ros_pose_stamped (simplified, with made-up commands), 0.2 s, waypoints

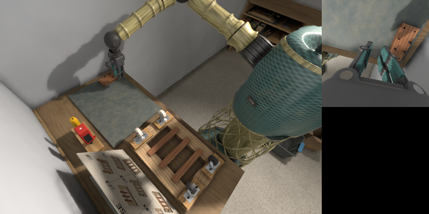R 781 -495 971, 0 1 -100, 44 -90 0, 26. Base. Camera 821 259 1652, -25 -52 -81, -94 33 8
pose: {position: {x: 0.7807, y: -0.4947, z: 0.9714}, orientation: {x: -0.974, y: -0.228, z: -0.002, w: 0.003}}
gripper: {position: 0.0262}
base: {forward: 0.0000, left: 0.0000, turn_left: 0.000}

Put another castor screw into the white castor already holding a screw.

pose: {position: {x: 0.8022, y: -0.5528, z: 0.9606}, orientation: {x: -0.977, y: -0.214, z: -0.005, w: 0.000}}
base: {forward: 0.0000, left: 0.0000, turn_left: -0.001}
